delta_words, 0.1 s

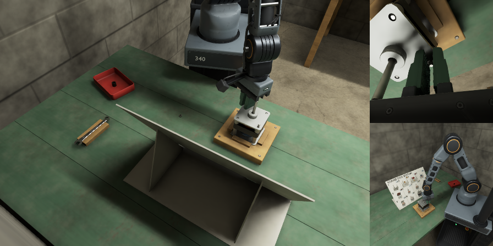R 197 553 585, 0 100 0, -55 0 84, 9. Base. Camera 1465, 1 74 67, 100 -1 0

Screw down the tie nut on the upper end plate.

R right 0 cw 27 close 9 B500500500
